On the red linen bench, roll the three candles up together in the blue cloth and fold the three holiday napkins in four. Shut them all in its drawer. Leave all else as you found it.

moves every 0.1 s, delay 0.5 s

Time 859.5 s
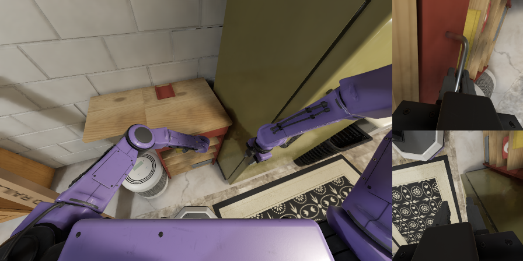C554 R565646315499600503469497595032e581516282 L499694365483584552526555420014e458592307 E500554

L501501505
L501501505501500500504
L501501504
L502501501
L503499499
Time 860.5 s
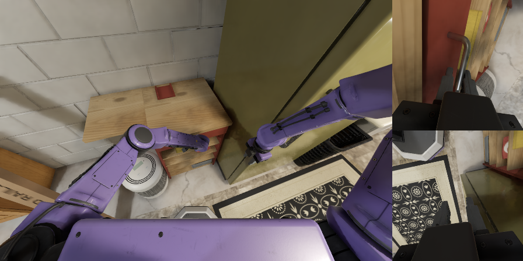C554 R565646315499600503469497595032e581516282 L499694366483584552526555421019e458592307 E500554

L504476482
L502473479499500500518
L499469473498500500500
Re479495498 L496467468497500500509e467463504
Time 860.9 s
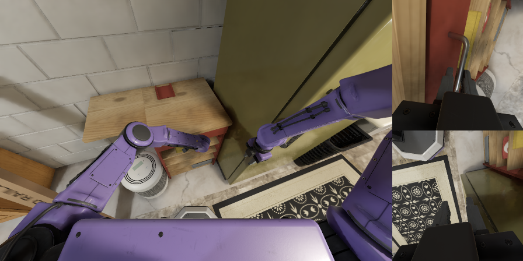C554 R565646315499600502469497595032e581516282 L500689363483584552526555421018e456587308 E500554

R501501501 L493468464496499500500e463463502
Re480495498 L491470462496499499507e463465500
L489473461495499499500e463466498
L486475459495500499507e461467496
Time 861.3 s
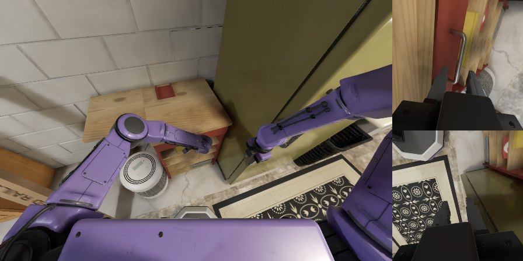C554 R565646315499600502469497595032e581516282 L501682357484584552526555421036e454581310 E500554

L482479455494500499500e458469494
L478480451493500499507e454472492
L474481449493500499500e451474490
L472482449492500499507e448476487
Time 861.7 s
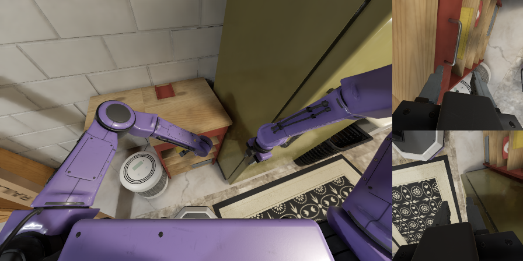C554 R565646315499600502469497595032e581516282 L498669346484585549526552419052e448569311 E500554

L472484452493499498500e448479485
L474487456493499498507e450482483
L479489463494499499500e454486483
L484492471495500500500
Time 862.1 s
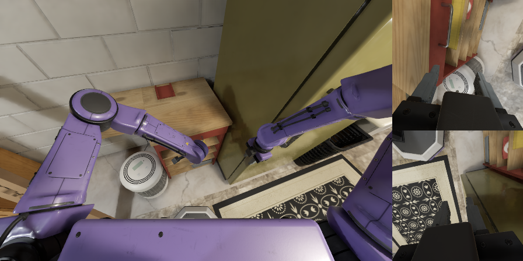C554 R565646315499600502469497595032e581516282 L492661331486589544527546416066e440560310 E500554

L491496482
L496499492
hold
R502501502
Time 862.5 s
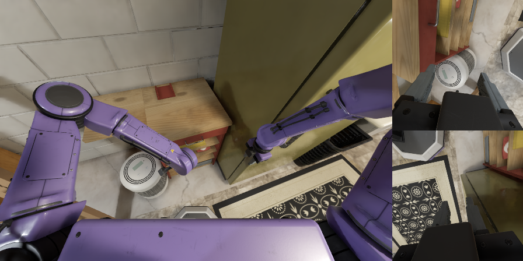C554 R565647315499600502469497595032e581516282 L483656314489592538529539413080e430553307 E500554

hold
hold
hold
hold
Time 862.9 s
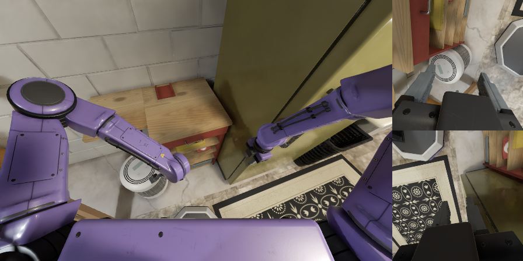C554 R565646315499600503469497595032e581516282 L478653307490594534529535411080e426550305 E500554

hold
hold
hold
hold
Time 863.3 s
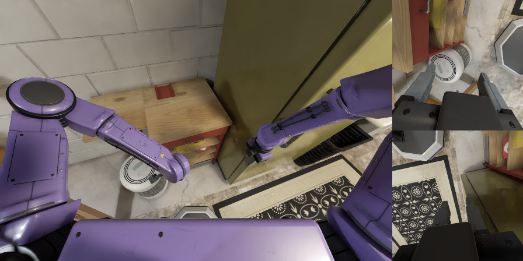C554 R565646315499600503469497595032e581516282 L478653306489594533529535411080e426550304 E500554

hold
hold
hold
hold
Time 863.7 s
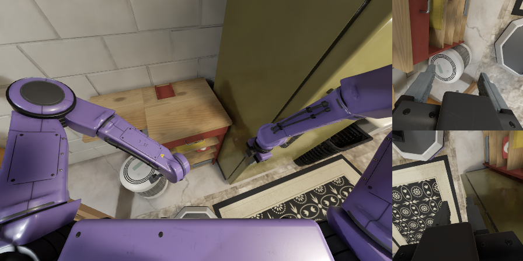C554 R565646315499600503469497595032e581516282 L478653306489594533529535411080e426550304 E500554

done
